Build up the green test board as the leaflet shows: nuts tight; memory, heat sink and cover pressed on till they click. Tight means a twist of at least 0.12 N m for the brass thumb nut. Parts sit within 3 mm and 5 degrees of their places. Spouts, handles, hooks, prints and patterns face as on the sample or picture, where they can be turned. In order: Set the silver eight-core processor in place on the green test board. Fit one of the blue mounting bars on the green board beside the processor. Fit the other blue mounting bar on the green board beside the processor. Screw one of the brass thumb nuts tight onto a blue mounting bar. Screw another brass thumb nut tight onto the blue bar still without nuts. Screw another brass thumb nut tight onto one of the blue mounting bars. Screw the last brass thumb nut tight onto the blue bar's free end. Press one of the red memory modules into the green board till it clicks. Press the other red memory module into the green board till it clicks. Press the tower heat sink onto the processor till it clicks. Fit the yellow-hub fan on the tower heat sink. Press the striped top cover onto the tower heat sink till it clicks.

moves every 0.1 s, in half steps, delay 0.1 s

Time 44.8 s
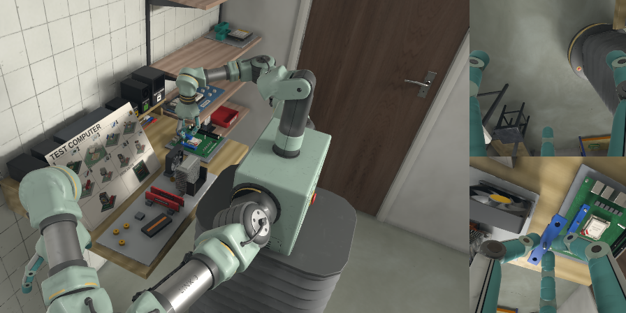C537 R481723577501600501551499586015t500481647i512507645m488507645e549649580 L436679371500600500510500599142t500582647i571459647m429459647e473643316

R550544629499490503500
R552544628499490503500
R551544626499490503500
R547546617497490503500m501493498
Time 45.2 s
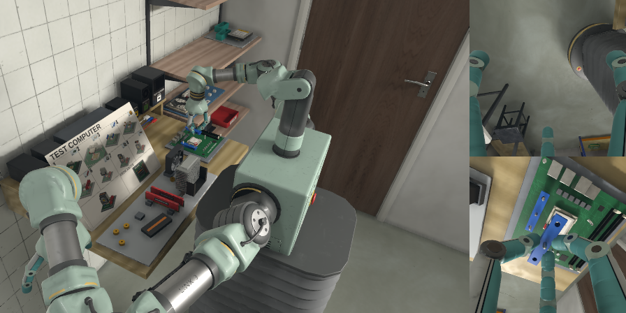C537 R488730598500600499546501589015t500481647i512507645m488507645e555653581 L436679371500600500510500599142t500582647i571459647m429459647e473643316

R536548589
R523548555
R512534525
R505518509502498499500
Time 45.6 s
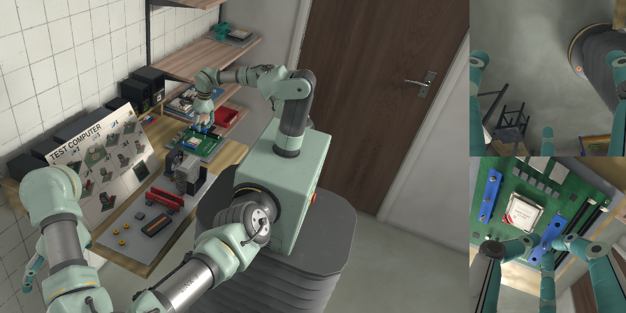C537 R493738609499600498544502590016t500481647i512507645m487507645e555657581 L436679371500600500510500599142t500582647i571459647m429459647e473643316

R503504501
hold
hold
Rt500512494
hold
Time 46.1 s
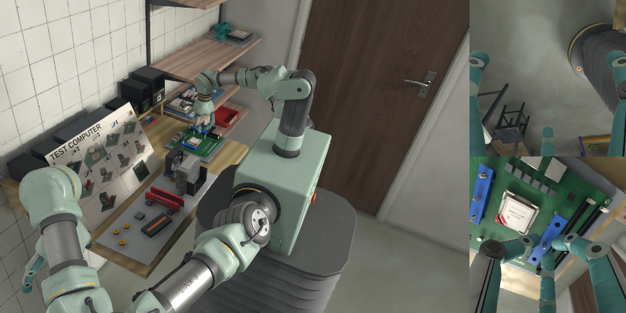C537 R493739610499600499543502590016t500481647i512507645m487507645e554658581 L436679371500600500510500599142t500582647i571459647m429459647e473643316

R501496497
R499496496
hold
hold
